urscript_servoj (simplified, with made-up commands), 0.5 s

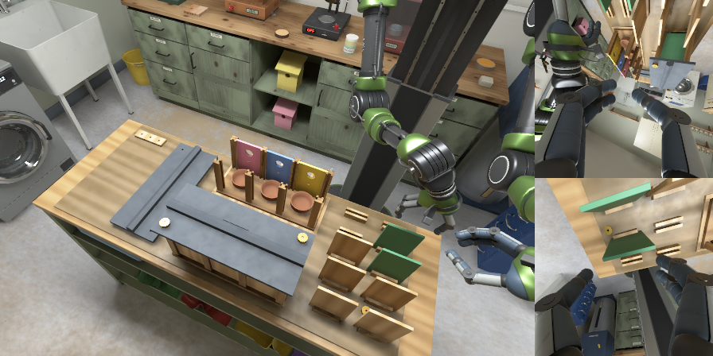R joints -41 25 89 32 -89 139, 460 191 233, -8 -1 -100, 1 -100 0, 87, tips 0 -53 145, 12 52 147, -12 51 147. L joints 20 41 82 54 -103 -161, 635 237 423, -29 -76 -58, 95 -18 -25, 21, tips 0 20 146, 12 -18 146, -12 -19 146. Torso joints 792. Base. Camera 1060 54 936, -53 -33 -78, -56 82 4
right: servoj([-0.7123, 0.4369, 1.5617, 0.5525, -1.5503, 2.4207])
right: rq_move(79)
right: set_thumb([0.000, -0.053, 0.145])
right: set_index([0.012, 0.052, 0.147])
right: set_middle([-0.012, 0.051, 0.147])
left: servoj([0.3436, 0.7211, 1.4288, 0.9372, -1.7942, -2.8152])
left: rq_move(212)
left: set_thumb([0.000, 0.020, 0.146])
left: set_index([0.012, -0.018, 0.146])
left: set_middle([-0.012, -0.019, 0.146])
set_torso([0.792])
set_base([0.000, 0.000, 0.0000])

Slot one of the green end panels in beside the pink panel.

right: servoj([-0.7422, 0.4471, 1.5603, 0.5265, -1.6379, 2.1112])
right: rq_move(167)
right: set_thumb([0.000, -0.029, 0.145])
right: set_index([0.012, 0.029, 0.147])
right: set_middle([-0.012, 0.029, 0.147])
left: servoj([0.3426, 0.7210, 1.4297, 0.9369, -1.7940, -2.8146])
left: set_index([0.012, -0.019, 0.146])
left: set_middle([-0.012, -0.019, 0.147])
set_base([0.000, 0.000, 0.0001])
